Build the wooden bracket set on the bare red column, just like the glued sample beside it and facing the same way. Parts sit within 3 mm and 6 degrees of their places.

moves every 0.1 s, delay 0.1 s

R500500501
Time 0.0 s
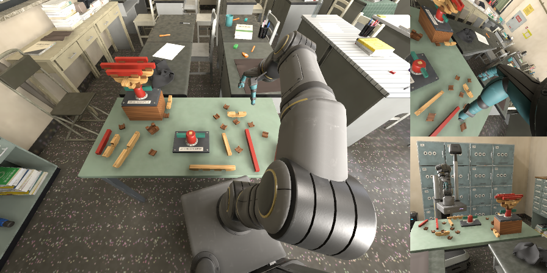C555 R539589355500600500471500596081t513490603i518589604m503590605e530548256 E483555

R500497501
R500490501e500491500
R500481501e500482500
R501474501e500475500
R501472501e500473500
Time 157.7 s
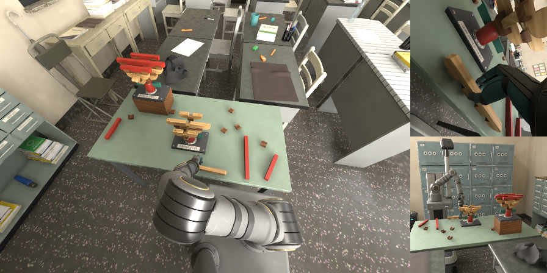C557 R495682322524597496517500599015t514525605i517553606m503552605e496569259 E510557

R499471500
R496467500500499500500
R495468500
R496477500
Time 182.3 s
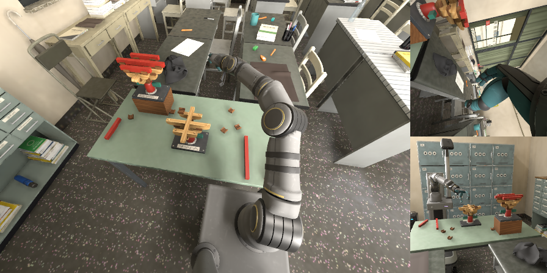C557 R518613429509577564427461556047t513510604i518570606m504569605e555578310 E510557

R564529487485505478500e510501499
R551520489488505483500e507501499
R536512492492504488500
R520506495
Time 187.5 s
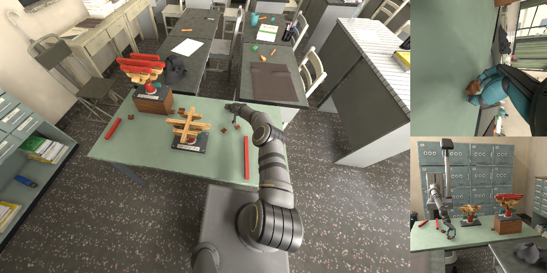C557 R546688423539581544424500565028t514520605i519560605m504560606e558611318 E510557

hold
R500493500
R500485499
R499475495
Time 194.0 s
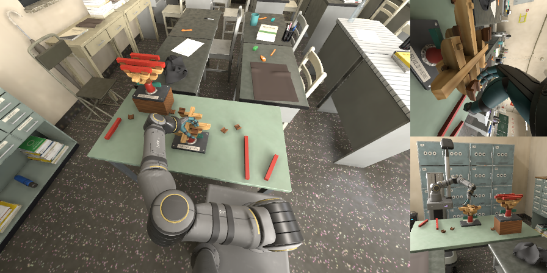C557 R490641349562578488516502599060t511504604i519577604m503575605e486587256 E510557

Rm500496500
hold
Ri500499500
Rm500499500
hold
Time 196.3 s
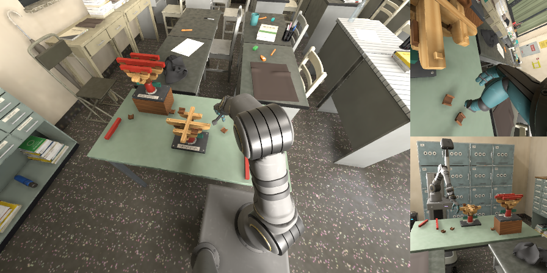C557 R524652378523597509454502589048t513509604i518570605m504570605e531557289 E510557

R521548512493481513500
R516551509493481514500
R511547506494484512500
R506539503495487509500
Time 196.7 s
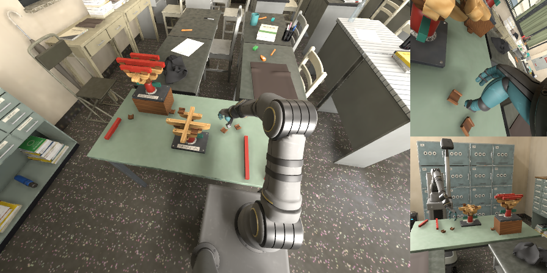C557 R530667382509599505437502577048t513509604i518570605m504570605e550567303 E510557

R503526501496491506500
R501514500
hold
hold
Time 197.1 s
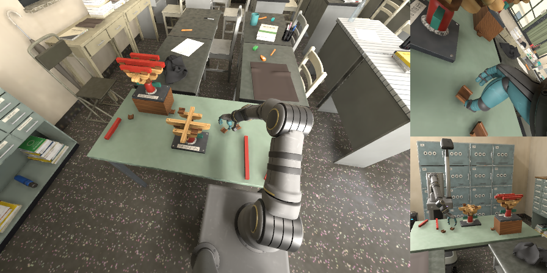C557 R531677382501600500428500569048t513509604i518570605m504570605e557577310 E510557

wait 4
R499499499
hold
hold
hold
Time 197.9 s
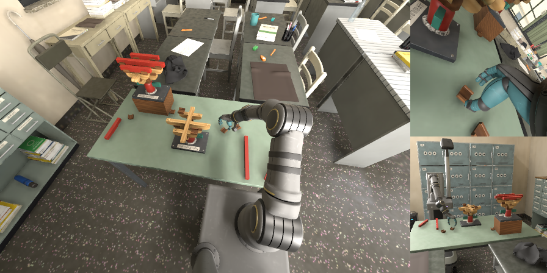C557 R531678382500600500427500569048t513509604i518570605m504570605e557577310 E510557

hold
R501506500
R501512500
R501517500
R501518500
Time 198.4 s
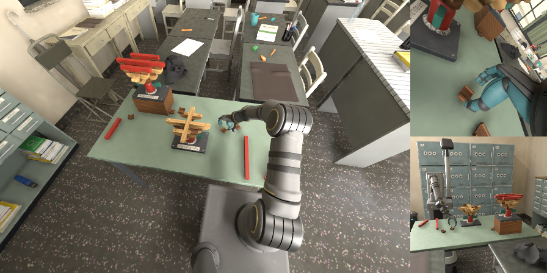C557 R531680382500600500427500569048t513509604i518570605m504570605e557578310 E510557

R501517500
R501514500
R501509499
R501504500
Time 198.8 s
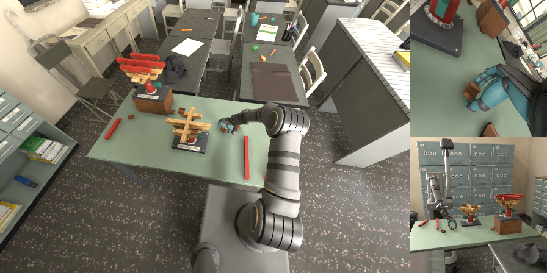C557 R531685382500600500427500569048t513509604i518570605m504570605e558583312 E510557

hold
hold
hold
Rt501511501i500490500m500490500
hold
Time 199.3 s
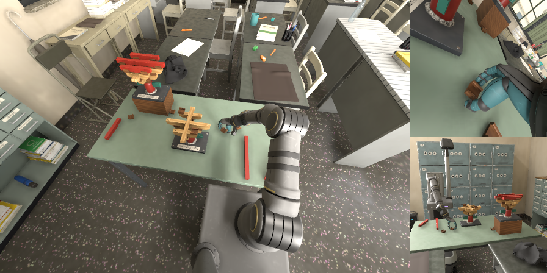C557 R531687382500600500427500569047t513510604i518569605m504569605e559583312 E510557

hold
hold
Rt501504499
Rt501506499i500498501m500498500
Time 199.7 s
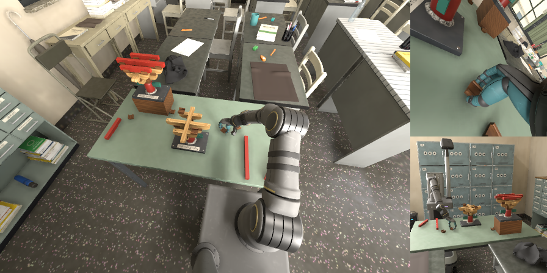C557 R531687382500600500427500569030t514518605i518561605m504561605e559583313 E510557

Rt501508498i500497500m500497499
Rt500509498i499495500m500496499
Ri499494499
Rt500509497m500495498
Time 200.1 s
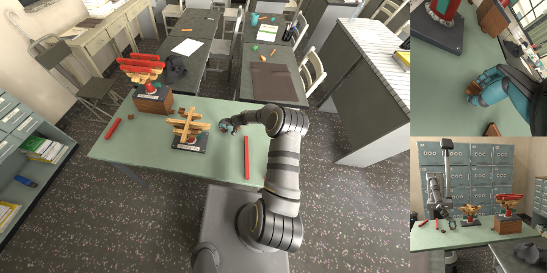C557 R531687382500600500427500569028t514520605i518561606m503561605e559583313 E510557

hold
hold
hold
R500493500
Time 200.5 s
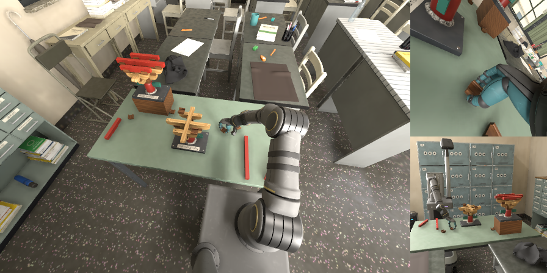C557 R531687382500600500427500569028t514520604i517561606m503560605e559583313 E510557

R500486500
R499478500500503500500
R499472499500506500500
R497468498500508500500
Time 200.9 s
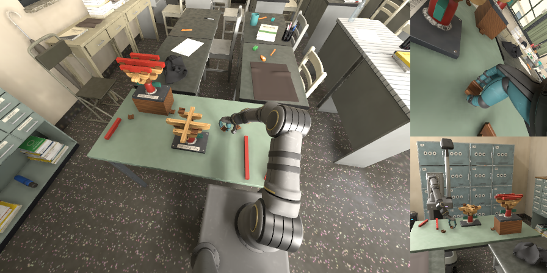C557 R531682382500600500429500570028t514520604i517561606m503560605e558581311 E510557

R497468498500509500500
R498476499
hold
hold
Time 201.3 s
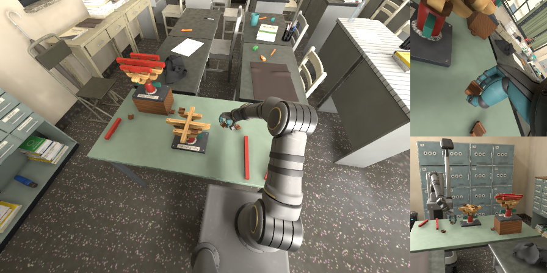C557 R530673382500600500435500576028t514520604i517561606m503560605e555573307 E510557

R500499500
hold
hold
R497485499500504501500
R493469497500509501500
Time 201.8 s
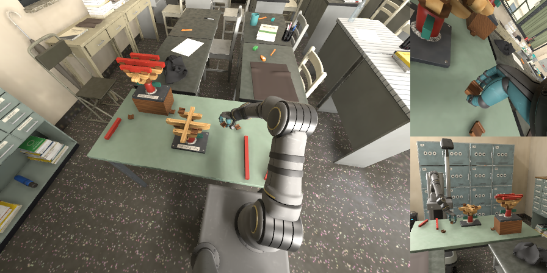C557 R530672382500600500435500576028t514520604i517561606m503560605e555572307 E510557

R486453495500513501500
R480446493500516501500
R472444491500517502500
R465446490500518502500
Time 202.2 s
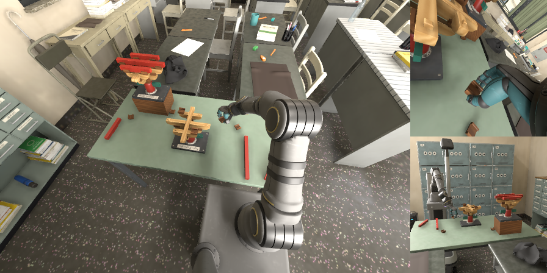C557 R525657380499600500447499585028t514520604i517561606m503560605e549563300 E510557

R459450489501518502500
R453456488501518502500
R448462487500518502500
R444468487500518502500
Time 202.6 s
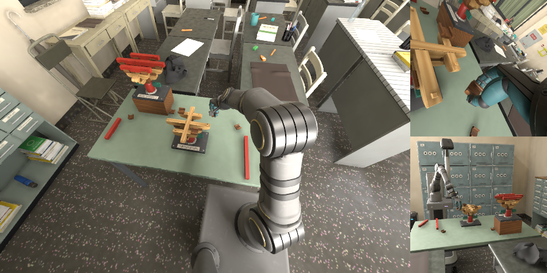C557 R511641376497600501466498594028t514520604i517561606m503560605e536555287 E510557

R440474487501518502500e447504468
R438478487501518501500
R436483488501518501500
R435487489501519501500
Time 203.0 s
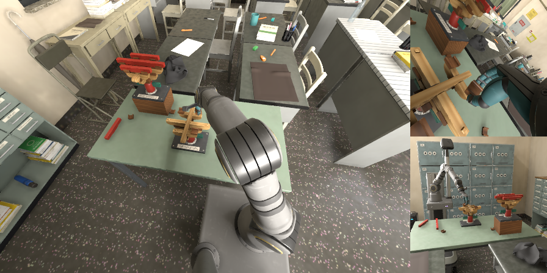C557 R491633372496600502486497599028t514520604i517561606m503560605e520555277 E510557

R434494489501519500500
R435500491501518500500
R439508493501513500500
R447515496
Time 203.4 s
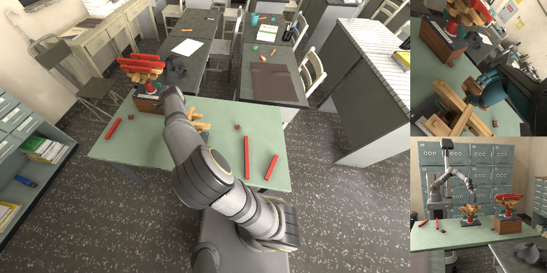C557 R470629370496600504507497600028t514520604i517561606m503560605e503563271 E510557

R462519499
R477520501
R489514501
hold
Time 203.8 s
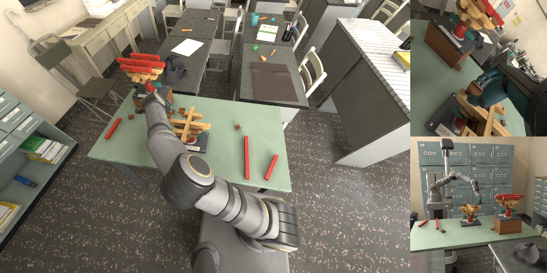C557 R457634369497600504511496599028t514520604i517561606m503560605e495574272 E510557

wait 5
R502499501
hold
R502499501
hold
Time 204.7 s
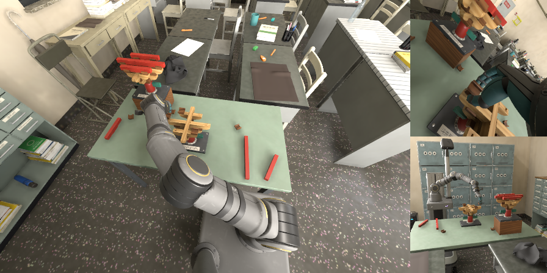C557 R456636369496600504511496599028t514520604i517561606m503560605e494575273 E510557

hold
R502503500
R502507501
R502509500500500501500
R501508501
R501507501
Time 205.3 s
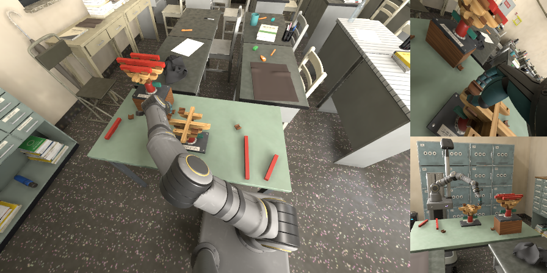C557 R456638369496600504511496599028t514520604i517561606m503560605e494575273 E510557

R501506501
R502504501
hold
hold
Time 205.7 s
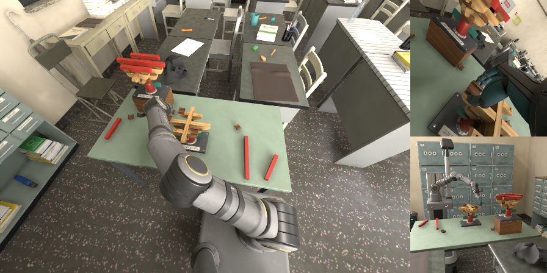C557 R456640369495600504511496599028t514520604i517561606m503560605e494576273 E510557

R501500501
hold
hold
Rt497490500i500511500m500512500
Rt497485500i500518499m500515499
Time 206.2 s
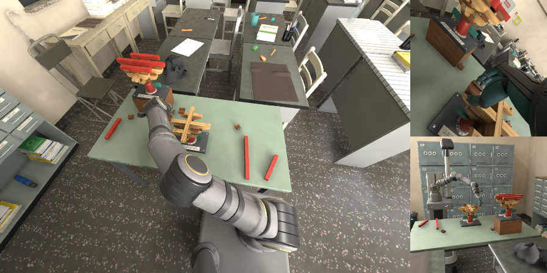C557 R457640370495600504511496599028t514520604i517561606m503560605e494576273 E510557

Rt497485500i499518499m500515499
Rt499493500i500505499m500506500
Rt500501500i501495500m500498501
Rt500504500i501493500m500495501
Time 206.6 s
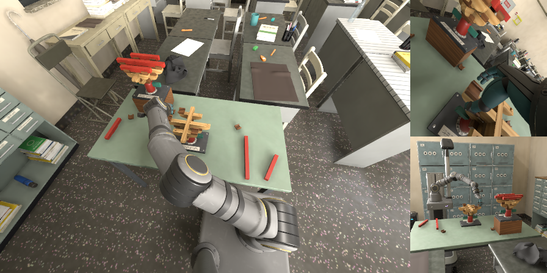C557 R457640370495600504511496599057t511506604i517576605m503575604e494576273 E510557

hold
Ri500498500
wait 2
R501490500t501499501
R505480500
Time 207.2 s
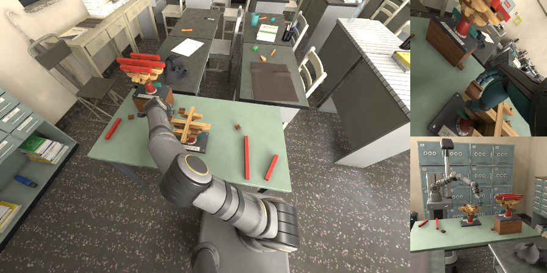C557 R457640370495600504511496599048t511510604i518570605m503570605e494576273 E510557

R518474502
R535475504
R551483507500497500500
R562492508500494500500e527469501
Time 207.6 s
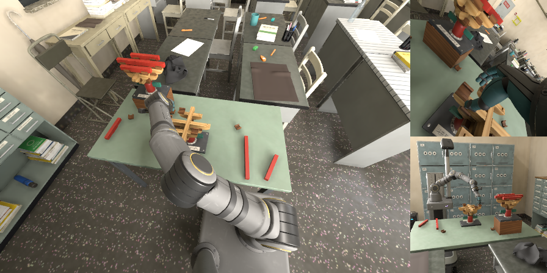C557 R461634370495600504511496599049t512509605i518570605m503570605e497571272 E510557

R567501509499492499500
R569506510499491499500
R568510511499491499500
R568513512499490499500
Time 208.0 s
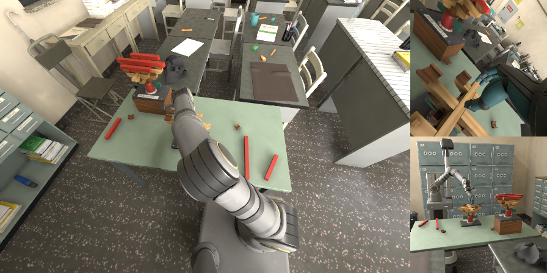C557 R482632373495600504503497600049t512509605i518570605m503570605e507561274 E510557

R567517512499490499500
R566518512499490499500
R565521512499490499500
R565522513500490499500
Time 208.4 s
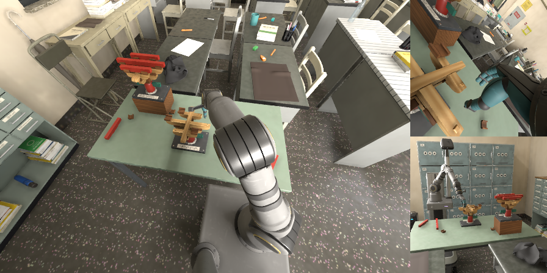C557 R504640376496600502492498600049t512509605i518570605m503570605e521556281 E510557

R564525513500490499500
R564526514500490499500
R562530514500490499500
R560534514500490499500
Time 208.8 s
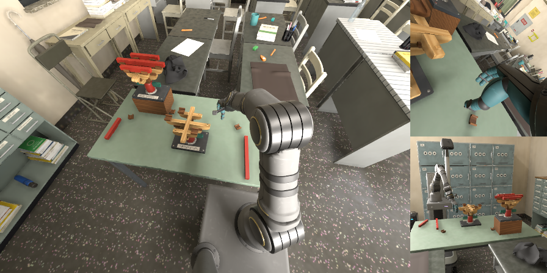C557 R525648381498600501480499598049t512509605i518570605m503570605e539557291 E510557

R557539513500490499500
R553542513500490499500
R544546512500491499500e542537524
R535547511500491500500
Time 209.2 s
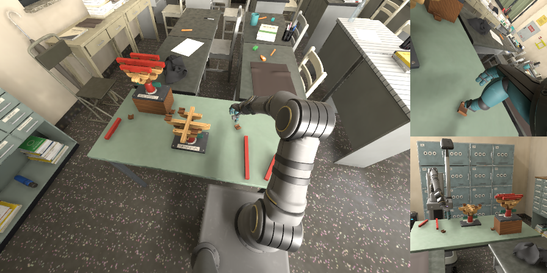C557 R544661385499600500469499595049t512509605i518570605m503570605e557565300 E510557

R523542508500493500500
R513533505500495500500
R506520502
hold
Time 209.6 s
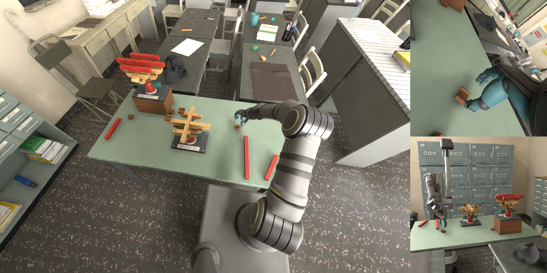C557 R553676388499600500460500592049t512509605i518570605m503570605e567577307 E510557

hold
R500500499
hold
hold
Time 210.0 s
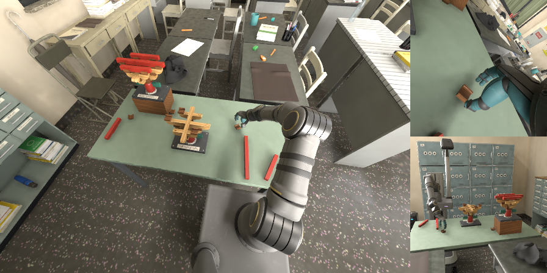C557 R554678389500600500460500591049t512509605i518570605m503570605e568579307 E510557

R500505500
R500511500
R500517500
R500519500
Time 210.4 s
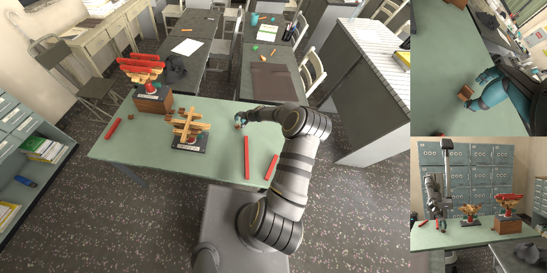C557 R554679389500600500460500591049t512509605i518570605m503570605e569580308 E510557

R500518500
R500515500
hold
R500504500
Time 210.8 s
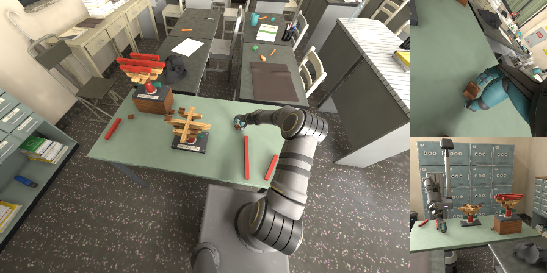C557 R553686389500600500460500591049t512509605i518570605m503570605e570584309 E510557

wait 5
R500500499
hold
hold
hold
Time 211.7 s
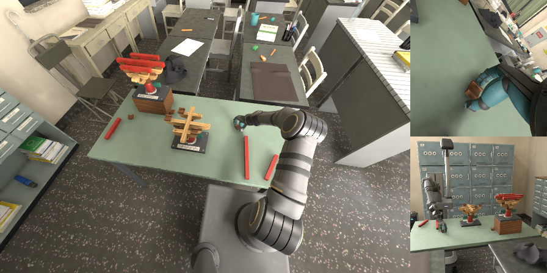C557 R553687388500600500460500591049t512509605i518570605m503570605e571585310 E510557

Rt501504500i500494500m500494500
Rt502512500i500490500m500490500
hold
hold
hold
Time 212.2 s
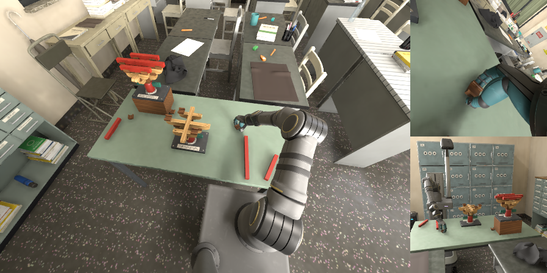C557 R553687388500600500460500591032t514517605i517562605m503562605e571585310 E510557

Rt500504499i500498500m500498500
Rt500506499i501497500m501497500
Rt500507498i501495500m501496500
Rt500508498m501495499
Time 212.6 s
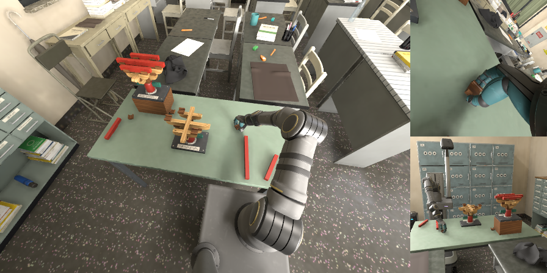C557 R553687388500600500460500591029t514519605i518561606m503561606e571585310 E510557

Rt500509498i500494499
Rt500510498i499494498m499495498
hold
hold
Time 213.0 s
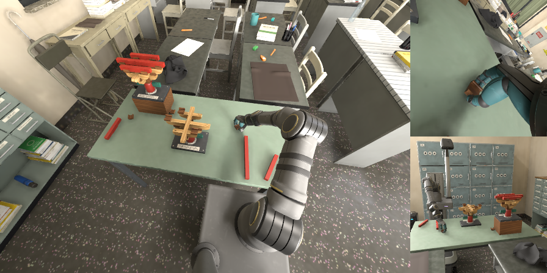C557 R553687388500600500460500591028t514520604i519560606m504560606e571585310 E510557

R500493500
R500486500
R498476499
R496470498
